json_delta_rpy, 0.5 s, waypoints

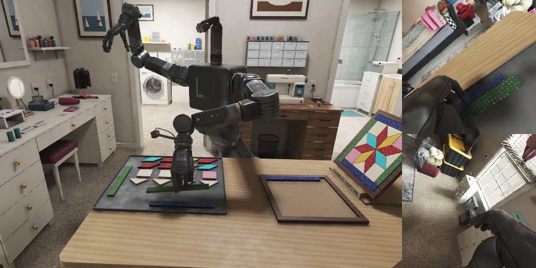R 344 -394 474, 0 0 -100, 100 0 0, 96, tips 15 -12 123, 21 106 124, 4 106 125, -13 107 122, -28 104 102. L 574 308 42, 0 0 -100, -74 -67 0, 9, tips 18 -29 107, 18 -63 108, 6 -44 66, -10 -41 59, -21 -40 53. Base. Camera 1059 851 514, -69 -63 -35, -67 74 1

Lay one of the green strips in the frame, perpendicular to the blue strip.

{"right": {"position": {"x": -0.2, "y": 0.3, "z": 0.1}}, "left": {"position": {"x": -51.3, "y": 52.7, "z": 26.7}, "rotation": {"roll": -0.7, "pitch": -0.3, "yaw": 18.7}, "grip": 0.00, "thumb": {"thumb_x": -0.1, "thumb_y": -3.9, "thumb_z": -2.1}, "index": {"index_x": 0.6, "index_y": 5.0, "index_z": -2.0}, "middle": {"middle_x": 0.0, "middle_y": 0.0, "middle_z": -1.5}, "ring": {"ring_x": 0.0, "ring_y": -1.5, "ring_z": -1.4}, "little": {"little_x": 0.2, "little_y": -0.5, "little_z": -0.9}}, "base": {"forward": -0.1, "left": 0.1, "turn_left": 0.0}}
